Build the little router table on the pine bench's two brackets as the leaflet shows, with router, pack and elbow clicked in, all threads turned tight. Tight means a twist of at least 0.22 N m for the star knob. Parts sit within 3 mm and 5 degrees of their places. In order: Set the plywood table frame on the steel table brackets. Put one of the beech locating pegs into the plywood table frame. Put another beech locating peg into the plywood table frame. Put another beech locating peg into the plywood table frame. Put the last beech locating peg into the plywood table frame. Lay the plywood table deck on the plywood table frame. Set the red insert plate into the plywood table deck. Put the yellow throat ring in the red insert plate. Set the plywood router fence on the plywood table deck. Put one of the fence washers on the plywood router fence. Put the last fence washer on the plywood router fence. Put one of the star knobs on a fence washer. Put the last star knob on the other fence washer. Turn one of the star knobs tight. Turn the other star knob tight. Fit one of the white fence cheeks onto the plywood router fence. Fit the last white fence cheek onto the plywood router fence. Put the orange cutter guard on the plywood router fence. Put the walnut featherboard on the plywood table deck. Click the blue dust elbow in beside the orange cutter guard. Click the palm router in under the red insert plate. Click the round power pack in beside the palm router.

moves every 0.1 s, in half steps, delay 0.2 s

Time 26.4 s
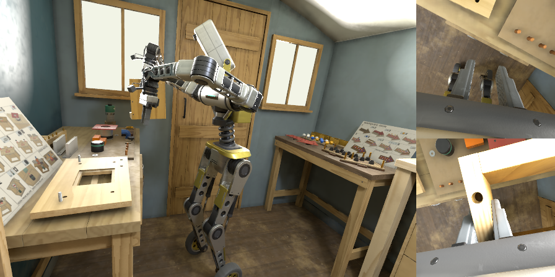C514 R409511538474596490469502595018e426488608 L434547477489599493445500584032e496486436

hold
hold
hold
hold
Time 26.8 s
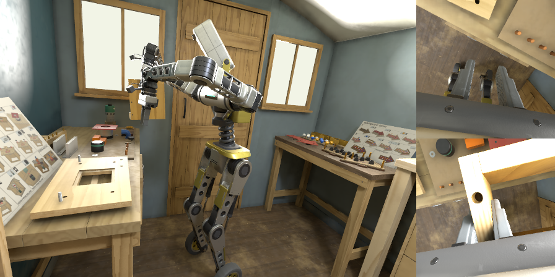C514 R408511537474596490469501595018e425488608 L433547476489599493445500584032e496486436

R516508478509502505500 L520492477
R530526455 L539486454
R545542435 L553480432
R552548433512500502500 L561478421
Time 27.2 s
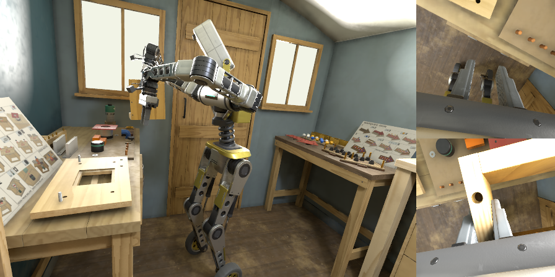C514 R409514534473596490470502595018e424488605 L435546473489599493445500584032e500486432

R557552433 L563478420e580492447
R561550432e481492432 L565476421e583492450
R567548434512498502500e484490425 L566476419e585500455
R569544435e487490415 L566478419e586504460
